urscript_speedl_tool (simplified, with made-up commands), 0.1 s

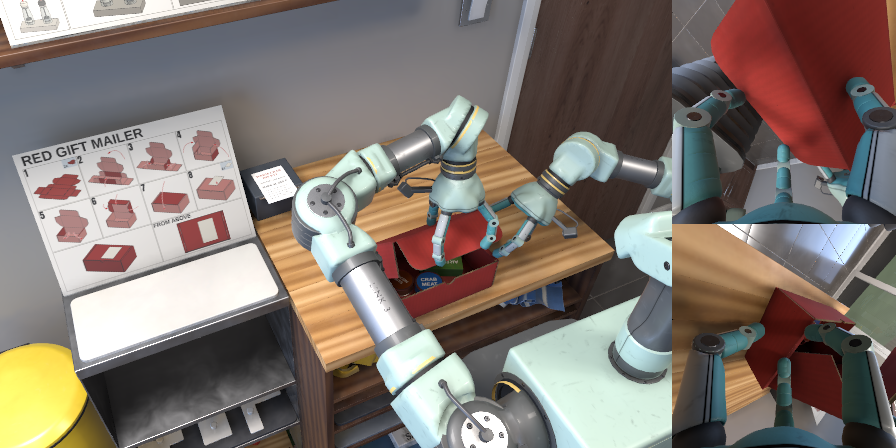R 323 901 877, -60 76 -27, -70 -66 -29, 51, tips 0 -34 147, 28 19 147, -28 17 147. L 213 802 787, 7 99 -15, -42 17 89, 111, tips 0 81 146, 48 -28 147, -46 -27 147. Base. Camera 981, -1 69 72, 100 1 0

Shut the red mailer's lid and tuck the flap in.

right: speedl(in_tool([0.000, 0.000, 0.000, 0.00, 0.00, 0.00]), a=5)
right: rq_move(165)
right: set_thumb([0.000, 0.000, 0.000])
right: set_index([0.000, 0.000, 0.000])
right: set_middle([0.000, 0.000, 0.000])
left: speedl(in_tool([-0.001, -0.004, 0.008, -0.06, 0.00, 0.00]), a=5)
left: rq_move(84)
left: set_thumb([0.000, 0.000, 0.000])
left: set_index([-0.022, 0.012, 0.000])
left: set_middle([0.021, 0.008, 0.001])
set_base([0.000, 0.000, 0.00])
